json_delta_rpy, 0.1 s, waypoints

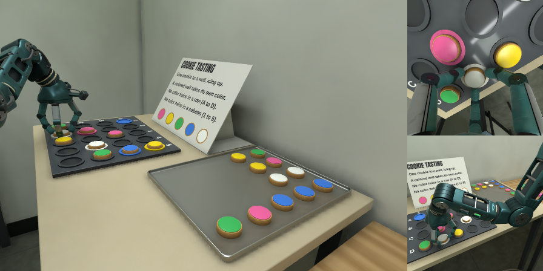R 334 337 31, 0 0 -100, -98 -19 0, 45, tips 0 -32 152, 26 15 152, -26 15 152. Base. Camera 140 -502 296, 67 66 -33, 72 -70 5

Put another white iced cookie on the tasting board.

{"arm": {"position": {"x": 0.0, "y": 0.1, "z": 1.9}, "rotation": {"roll": 0.0, "pitch": 0.4, "yaw": -0.8}, "grip": 0.35, "thumb": {"thumb_x": 0.0, "thumb_y": -0.9, "thumb_z": 0.0}, "index": {"index_x": 3.4, "index_y": 1.6, "index_z": 1.1}, "middle": {"middle_x": -3.7, "middle_y": 1.8, "middle_z": 1.1}}}
